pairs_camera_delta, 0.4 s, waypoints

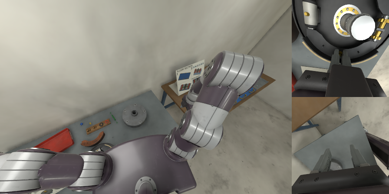R 270 92 679, 0 59 81, 17 80 -58, 54. L -397 492 663, 0 59 81, 49 70 -52, 11. Base. Camera 914, 0 -59 -81

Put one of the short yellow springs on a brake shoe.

R: position x=+0 y=+0 z=+0 | L: position x=-1 y=+1 z=+2 rotation rx=+0.4 ry=+0.1 rz=-0.1 grip=+15 | base forward=+1 left=+0 turn_left=+0.0
